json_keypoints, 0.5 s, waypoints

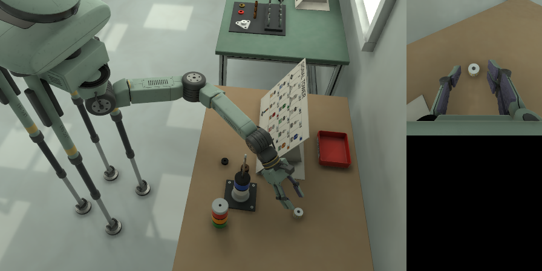R 1001 57 79, 72 -22 -66, -30 -96 0, 56. Base. Camera 1019 -577 1147, -32 53 -78, 87 49 -2
{"arm": {"points": [915.0, 83.8, 157.7, 1012.6, 93.2, 78.7, 990.0, 20.5, 78.9]}, "base": [0.0, 0.0, 0.000]}

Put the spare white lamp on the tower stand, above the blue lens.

{"arm": {"points": [939.8, 76.7, 113.5, 1037.6, 86.5, 34.9, 1015.2, 13.8, 34.8]}, "base": [-0.2, -0.1, 0.000]}
